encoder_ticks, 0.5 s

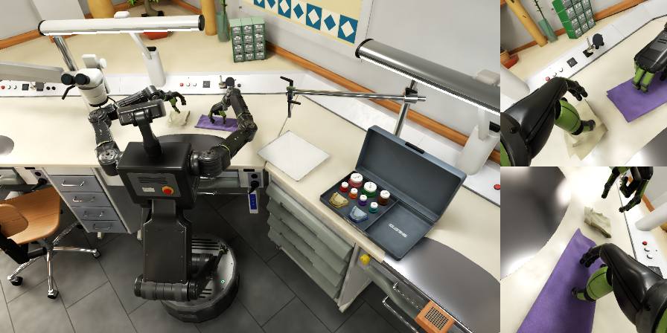R joints 78 27 -66 54 102 -77 -59, 608 -141 22, 0 1 -100, 17 99 1, 54, tips 15 11 125, 24 80 125, 6 80 125, -10 40 66, -21 39 60. L joints 94 35 -88 86 73 -51 48, 621 71 115, 7 -29 -96, -96 24 -14, 52, tips 15 -14 125, 24 -80 126, 6 -81 125, -10 -40 66, -22 -39 59. Torso joints 355. Base. Camera -938 -536 1235, 69 10 -71, 8 -99 -6
2933,2352,1299,2657,3206,1168,1380,54,15,11,125,24,80,125,6,80,125,-10,40,66,-21,39,60,3120,2442,1050,3027,2880,1466,2596,52,15,-14,125,24,-80,126,6,-81,125,-10,-40,66,-22,-39,59,355,0,0,2048

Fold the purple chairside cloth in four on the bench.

2941,2330,1293,2636,3196,1164,1380,63,15,8,125,24,85,125,6,85,125,-10,40,66,-21,39,60,3120,2442,1050,3028,2880,1466,2596,52,15,-13,125,24,-81,126,6,-81,125,-10,-40,65,-21,-39,59,355,0,0,2048
